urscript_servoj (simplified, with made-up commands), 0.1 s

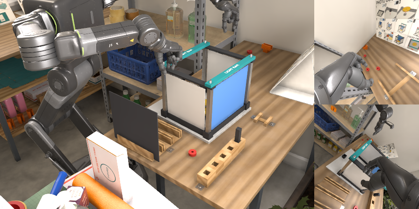R joints 104 42 -99 97 122 -51 -35, 470 -75 1087, 3 9 -100, 16 98 9, 23, tips 15 28 125, 24 66 126, 7 66 126, -10 40 66, -22 39 59. L joints 114 55 -121 85 67 -81 95, 543 461 1048, 0 -1 -100, -45 -89 1, 28, tips 15 -17 124, 15 -76 126, 6 -44 74, -10 -40 66, -22 -39 59. Torso joints 340. Base. Camera 918 -1007 1629, -39 73 -56, 90 44 -5
right: servoj([1.8165, 0.7395, -1.7350, 1.6880, 2.1257, -0.8939, -0.6195])
right: rq_move(194)
right: set_thumb([0.015, 0.028, 0.125])
right: set_index([0.024, 0.066, 0.126])
right: set_middle([0.007, 0.066, 0.126])
right: set_ring([-0.010, 0.040, 0.066])
right: set_little([-0.022, 0.039, 0.059])
left: servoj([1.9927, 0.9672, -2.1080, 1.4841, 1.1686, -1.4122, 1.6497])
left: rq_move(181)
left: set_thumb([0.015, -0.017, 0.124])
left: set_index([0.015, -0.076, 0.126])
left: set_middle([0.006, -0.044, 0.074])
left: set_ring([-0.010, -0.040, 0.066])
left: set_little([-0.022, -0.039, 0.059])
set_torso([0.340])
set_base([0.000, 0.000, 0.0000])

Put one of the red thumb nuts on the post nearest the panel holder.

right: servoj([1.8189, 0.7397, -1.7338, 1.6875, 2.1273, -0.8963, -0.6190])
right: set_thumb([0.015, 0.027, 0.125])
right: set_index([0.024, 0.065, 0.126])
right: set_middle([0.006, 0.065, 0.126])
right: set_ring([-0.010, 0.041, 0.065])
right: set_little([-0.021, 0.039, 0.059])
left: servoj([1.9541, 0.9173, -2.1277, 1.3111, 1.1968, -1.4295, 1.6955])
left: rq_move(182)
left: set_thumb([0.014, -0.018, 0.124])
left: set_index([0.015, -0.077, 0.126])
left: set_little([-0.021, -0.039, 0.059])
set_torso([0.339])
set_base([0.000, 0.000, 0.0005])
